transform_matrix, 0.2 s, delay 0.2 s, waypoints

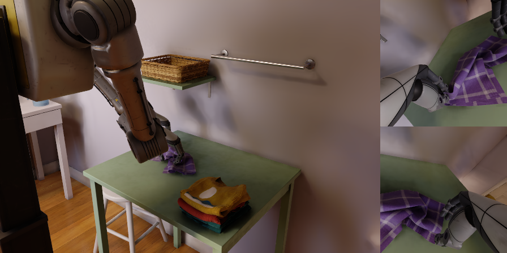R 504 -17 62, -2 2 -100, 48 -88 -3, 42, tips 14 22 134, 25 80 135, 6 80 135, -12 80 131. L 640 164 44, -1 0 -100, -72 69 0, 0, tips 19 -51 131, 27 -62 136, 5 -58 135, -11 -53 131. Base. Camera -352 -831 662, 72 59 -36, 64 -77 0
right matrix: 0.880 0.475 -0.017 0.504 0.476 -0.879 0.025 -0.017 -0.003 -0.030 -1.000 0.062; gripper: 0.042; thumb: 0.014 0.022 0.134; index: 0.025 0.080 0.135; middle: 0.006 0.080 0.135; ring: -0.012 0.080 0.131
left matrix: -0.689 -0.725 -0.005 0.640 -0.725 0.689 -0.003 0.164 0.006 0.001 -1.000 0.044; gripper: 0.000; thumb: 0.019 -0.051 0.131; index: 0.027 -0.062 0.136; middle: 0.005 -0.058 0.135; ring: -0.011 -0.053 0.131
base: 0.000 0.000 0.000

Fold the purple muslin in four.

right matrix: 0.851 0.524 -0.016 0.511 0.525 -0.851 0.025 -0.018 -0.001 -0.030 -1.000 0.047; gripper: 0.043; ring: -0.012 0.080 0.132
left matrix: -0.689 -0.725 -0.005 0.639 -0.725 0.689 -0.003 0.164 0.006 0.002 -1.000 0.044; thumb: 0.021 -0.070 0.122; index: 0.022 -0.043 0.128; middle: 0.006 -0.051 0.131; ring: -0.011 -0.054 0.131
base: 0.000 0.001 0.000
